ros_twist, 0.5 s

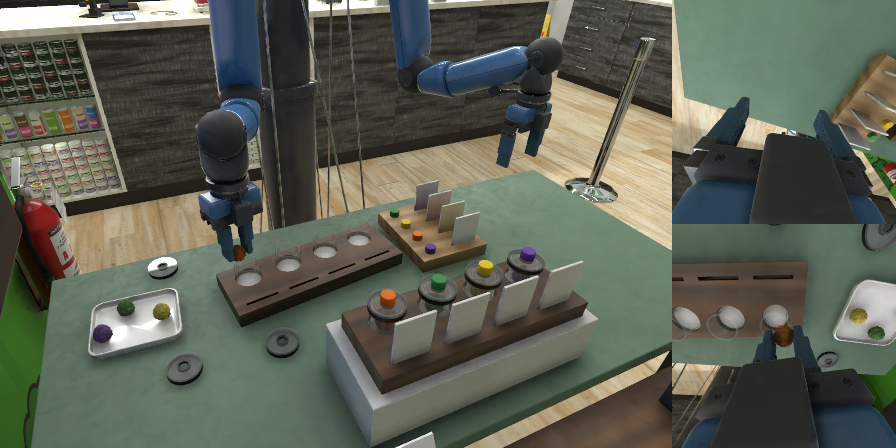R 365 -376 965, 0 -1 -100, 10 -99 1, 28. L 455 296 1012, 0 0 -100, 0 -100 0, 94. Base. Camera 1001 -597 1466, -68 47 -56, 56 83 1

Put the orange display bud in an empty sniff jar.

right_twist: {linear: {x: 0.001, y: 0.026, z: -0.050}, angular: {x: 0.00, y: -0.01, z: -0.12}}
right_gripper: {position: 0.022}
left_twist: {linear: {x: 0.000, y: 0.000, z: 0.000}, angular: {x: 0.00, y: 0.00, z: 0.00}}
left_gripper: {position: 0.094}
cmd_vel: {linear: {x: 0.000, y: 0.000}, angular: {z: 0.000}}
